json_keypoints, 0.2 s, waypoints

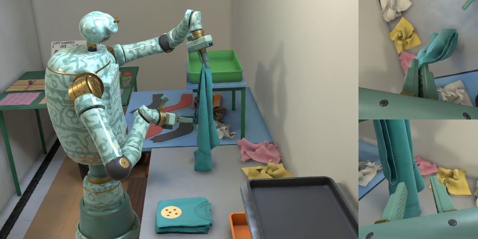R 420 -58 295, 83 46 -32, 54 -81 24, 38. L 515 59 500, 25 -31 -92, -76 52 -38, 3. Base. Camera 417 -1736 1027, -2 92 -40, 100 0 -5
{"right": {"points": [320.5, -113.3, 333.0, 404.0, -34.5, 287.7, 435.5, -81.4, 301.4]}, "left": {"points": [485.4, 96.2, 610.3, 506.4, 65.4, 495.7, 524.0, 53.3, 504.5]}, "base": [0.0, 0.0, 0.000]}

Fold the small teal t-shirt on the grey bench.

{"right": {"points": [320.4, -113.4, 333.1, 403.9, -34.6, 287.8, 435.4, -81.5, 301.5]}, "left": {"points": [485.3, 96.3, 610.5, 505.3, 66.2, 495.3, 525.1, 52.6, 505.2]}, "base": [0.0, 0.1, 0.000]}
